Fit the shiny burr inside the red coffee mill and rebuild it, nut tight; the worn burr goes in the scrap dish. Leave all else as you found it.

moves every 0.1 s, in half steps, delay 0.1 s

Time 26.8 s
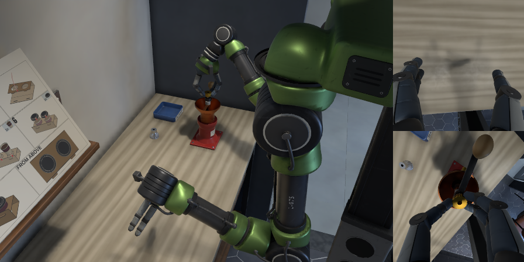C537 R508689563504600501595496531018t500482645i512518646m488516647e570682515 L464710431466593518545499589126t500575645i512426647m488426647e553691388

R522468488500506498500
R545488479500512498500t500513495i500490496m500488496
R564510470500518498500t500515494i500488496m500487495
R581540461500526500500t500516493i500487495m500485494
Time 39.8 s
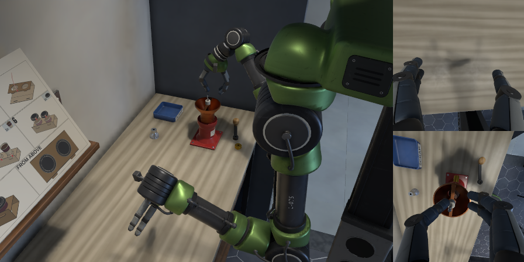C537 R513688567501600505599500490034t500474645i512525646m488525647e576686510 L464710431466593517545499589126t500575645i512426647m488426647e553691388

R470516474491502491500
R486538486
R495548493
R502546498
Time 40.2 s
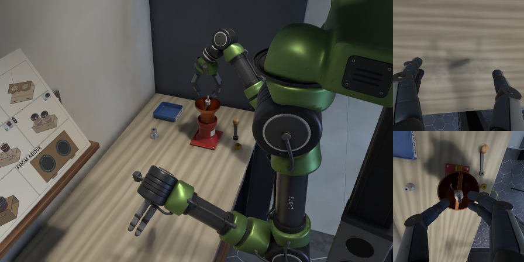C537 R507691563506600499599494489034t500474645i512525646m488525647e571684512 L464710431466593518545499589126t500575645i512426647m488426647e553691388

R502534500
R502520500
hold
hold
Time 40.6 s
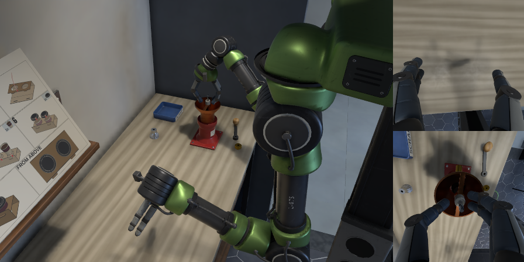C537 R507697563506600499599494489034t500474645i512525646m488525647e573685509 L464710431466593518545499589126t500575645i512426647m488426647e553691388

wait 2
Rt500505500i500495500m500495500
hold
Rt500505500m500495500
Rt500505500i500495500m500495500
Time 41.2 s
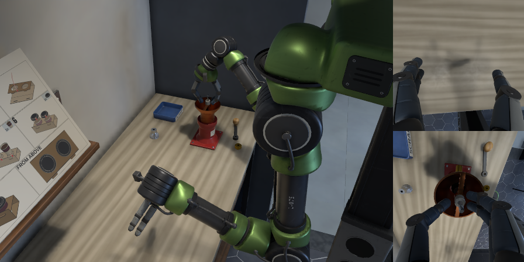C537 R507698563506600499599494489027t500478645i512522646m488522647e573686509 L464710431466593518545499589126t500575645i512426647m488426647e553691388

Rt500505500i500495500m500495500
Rt500505500i500495500m500495500
Rt500505500i500495500m500495500
Rt500505500i500495500m500495500
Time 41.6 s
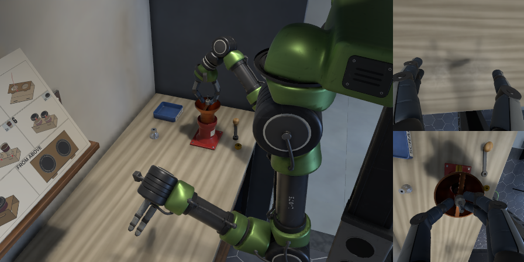C537 R507698563506600499599494489016t500483645i512516646m488516647e573686509 L464710431466593518545499589126t500575645i512426647m488426647e553691388

Rt500500501i500495500m500498500
Rt500503499i500498499m500497499
Rt500509496i500494497m500493497
Rt500515493i500491496m500489496
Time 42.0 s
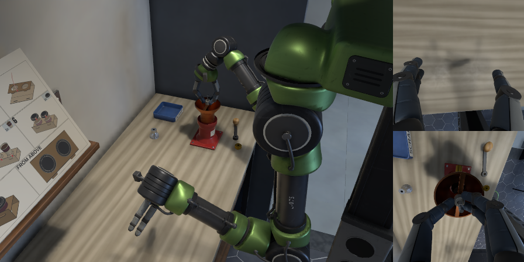C537 R507697563506600499599494489012t500485646i512514647m488514647e573686509 L464710431466593518545499589126t500575645i512426647m488426647e553691388

R500490498t500515493i500489496m500489495
R502476498i500489496m500488496
R502454500m500488495
R502438500
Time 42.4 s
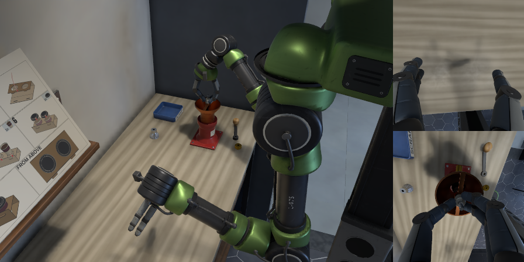C537 R507695563506600499599494489009t500487644i512513646m488513647e573685510 L464710431466593518545499589126t500575645i512426647m488426647e553691388

R499432496
R499438492500498500500
R493456479500494500500
R486478460500490500500
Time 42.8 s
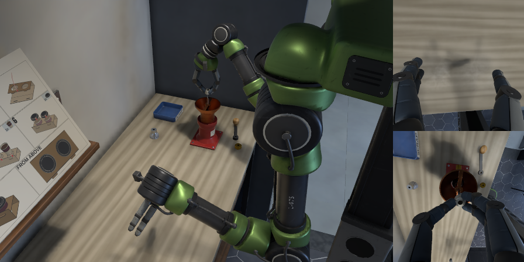C537 R507685563506600499599494489009t500487644i512513646m488513646e569683514 L464710431466593518545499589126t500575645i512426647m488426647e553691388

R474504437500484500500
R465530416500478500500
R461550405500470500500
R458568401500466500500
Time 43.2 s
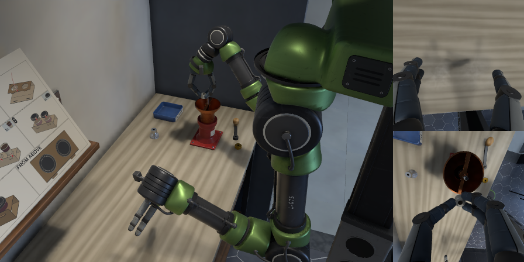C537 R502686552506600500600494500009t500487644i512513646m488513646e568683510 L464710431466593518545499589126t500575645i512426647m488426647e553691388

R461582405500462502500
R464592411498460502500
R467600420498458502500
R471606430498460500500
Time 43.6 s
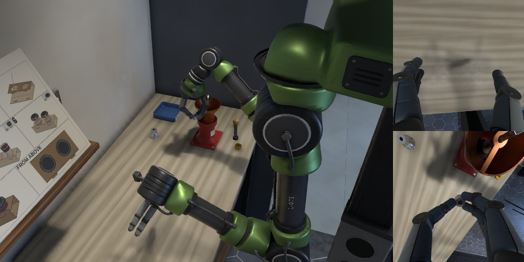C537 R494701536506600501597494523009t500487644i512513646m488513646e572687501 L464710431466593518545499589126t500575645i512426647m488426647e553691388

R476614439500460500500
R480620448500462500500
R486620460500466502500
R491614471500470502500
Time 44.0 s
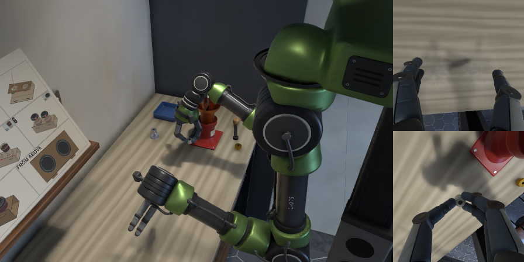C537 R490721525506600503589493545009t500487644i512513646m488513646e576689496 L464710431466593518545499589126t500575645i512426647m488426647e553691388

R495600483500476502500
R498580490500484502500
R499560496498490500500t500513495i500488495
R502538498
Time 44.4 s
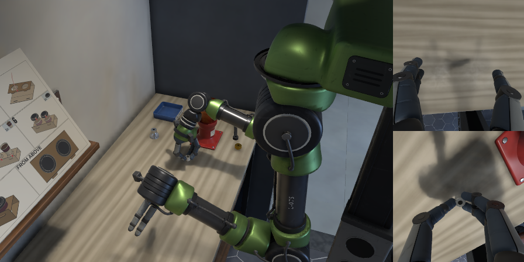C537 R488738522505600504582494557009t500487645i512513646m488513646e578689494 L464710431466593518545499589126t500575645i512426647m488426647e553691388

R502520500
R502508500500500502500
hold
hold
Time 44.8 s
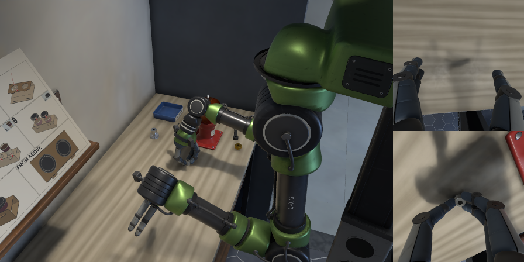C537 R488742522505600503581494558009t500487645i512513646m488513646e578689494 L464710431466593518545499589126t500575645i512426647m488426647e553691388

hold
R502500500t500507498i500494498m500494498
Rt500500499i500499500m500499500
Rt500499500i500502500m500502500
R502498500t500498500i500503500m500503500
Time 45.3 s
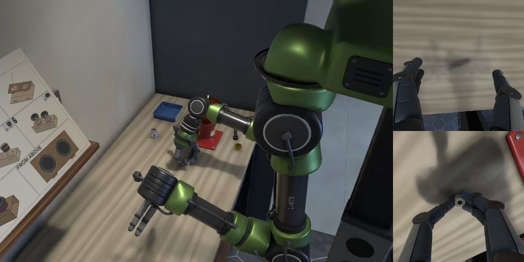C537 R488742522504600503581495558011t500486645i512513646m488514647e578690494 L464710431466593518545499589126t500575645i512426647m488426647e553691388

R502486500t500497500i500504500m500504500
R502468500t500492500i500508500m500508500
R502442500502502502500t500484500i500516500m500515500
R505420503503506508500t500477500i500522500m500522500
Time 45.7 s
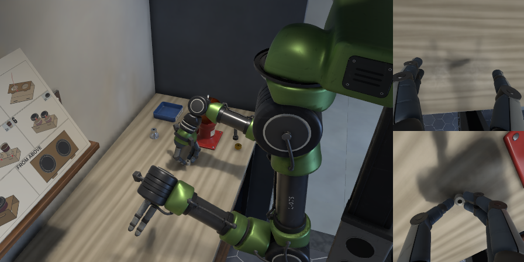C537 R488740522504600503581495558019t500482645i512518646m488518647e578690494 L464710431466593518545499589126t500575645i512426647m488426647e553691388

R507400509507508517500t500474500i500526500m500526500
R514392514510510527500t500473500i500527500m500527500
R518390522511512535500t500473500i500528500m500528500
R521394529512514537500t500480500m500520500
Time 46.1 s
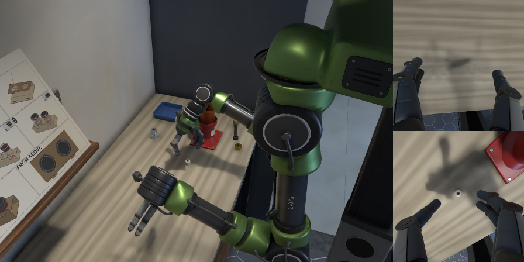C537 R489725524496600507584500555076t500453646i512546647m488546647e581690493 L464710431466593518545499589126t500575645i512426647m488426647e553691388

R524394539510516537500i500511499m500512499
R528394548509516531500
R531394558503518522500
R533396568500518512500i500501500
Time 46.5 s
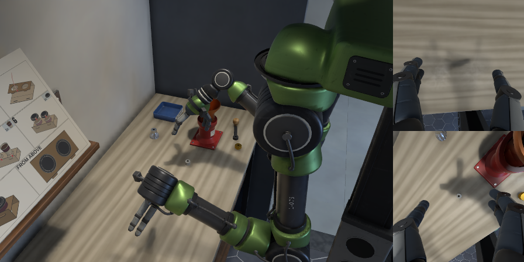C537 R492706530476596514587515547115t500433646i512565647m488566647e588691490 L464710431466593518545499589126t500575645i512426647m488426647e553691388

R536404577498520500500
R542416585501520492500
R542434591501520484500
R542454591505520479500
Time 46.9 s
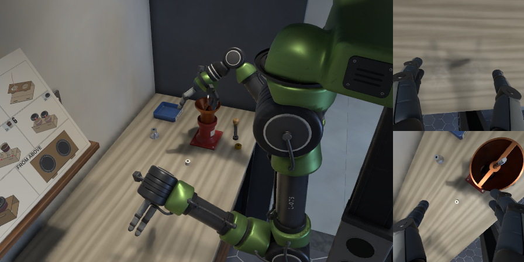C537 R499689543474595517591518537116t500433646i512566647m488566647e583690496 L464710431466593518545499589126t500575645i512426647m488426647e553691388

R539484581505518477500
R535514567505514479500
R526546551505512483500
R517568534506510487500
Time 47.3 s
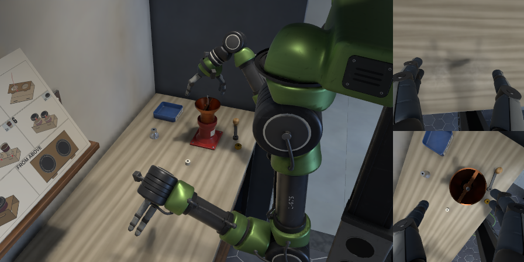C537 R506685558488597521596506527116t500433646i512566647m488566647e577687505 L464710431466593518545499589126t500575645i512426647m488426647e553691388

R511576517505508491500
R505568507
R504552499
R502536500
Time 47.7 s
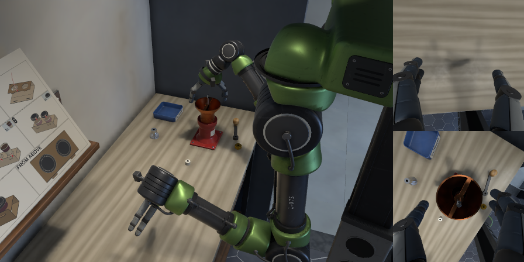C537 R508697563495597524597499522116t500433646i512566647m488566647e580689502 L464710431466593518545499589126t500575645i512426647m488426647e553691388

R502520498
hold
hold
hold
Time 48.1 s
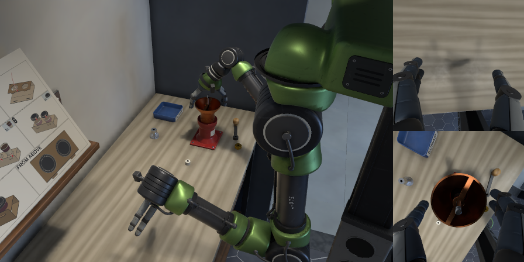C537 R508702563496597524597499522116t500433646i512566647m488566647e582689500 L464710431466593518545499589126t500575645i512426647m488426647e553691388

Rt500504500i500496500m500496500
Ri500495500m500495500
Rt500504500i500495500m500495500
Rt500504500i500495500m500495500
Rt500504500i500495500m500495500
Rt500504500i500495500m500495500
Rt500504500i500495500m500495500
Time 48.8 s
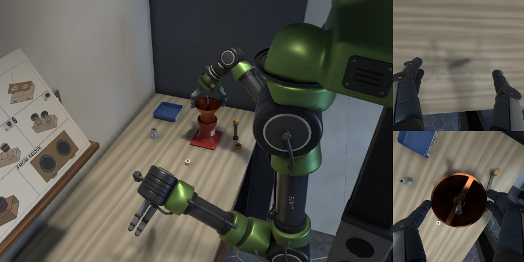C537 R508702563495597524597499522100t500441646i512557647m488558647e582689500 L464710431466593518545499589126t500575645i512426647m488426647e553691388

Rt500504500i500495500m500501500
Ri500497501m500497501
Rt500510501i500492501m500491501
Rt500517501i500487501m500485501
Rt500518501i500486501
R502496500t500519501i500485501m500485501
R502482500
R502466500
R502442500
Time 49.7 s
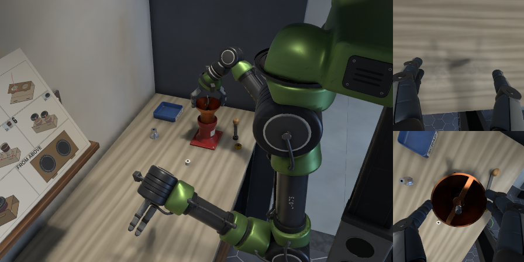C537 R508701563496597524597499522096t500443646i512556647m488556647e581689500 L464710431466593518545499589126t500575645i512426647m488426647e553691388

R502426498
R502416498500502500500
R502414498
R502414498
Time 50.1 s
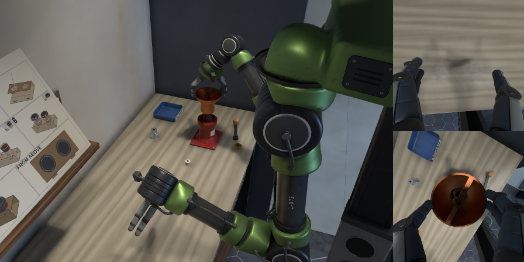C537 R508688563495597524598499522096t500443646i512556647m488556647e577688505 L464710431466593518545499589126t500575645i512426647m488426647e553691388

R502416498
R502422498
R503430495
R509448482500498500500
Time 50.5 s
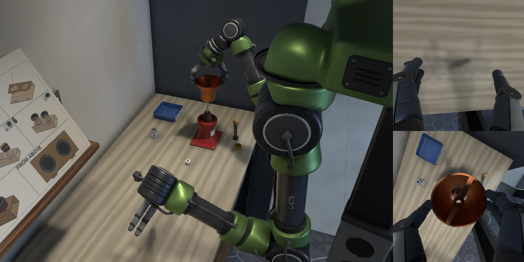C537 R508674563496597524598499522096t500443646i512556647m488556647e570684511 L464710431466593518545499589126t500575645i512426647m488426647e553691388

R519470467
R530498443500496500500
R541524425500494500500
R547548412500492500500
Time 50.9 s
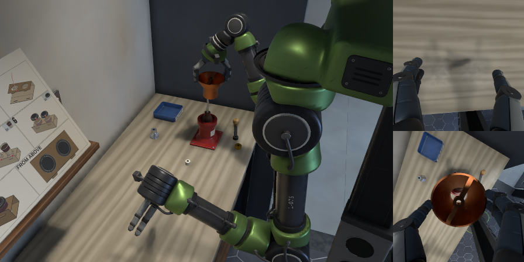C537 R511671556495597524597499523096t500443646i512556647m488556647e569683512 L464710431466593518545499589126t500575645i512426647m488426647e553691388

R550566407500490500500
R548582407498490500500
R545592414498488500500
R541602423500488500500
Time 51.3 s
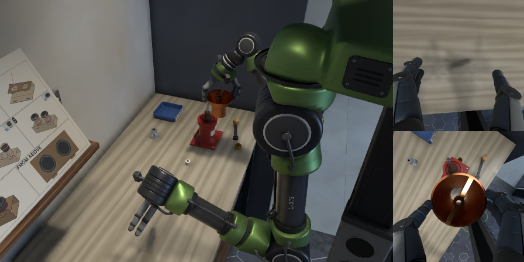C537 R519683541494597524596499529096t500443646i512556647m488556647e583690497 L464710431466593518545499589126t500575645i512426647m488426647e553691388

R536610434500488500500
R532616444500488500500
R527620453500490500500
R521616464500490500500
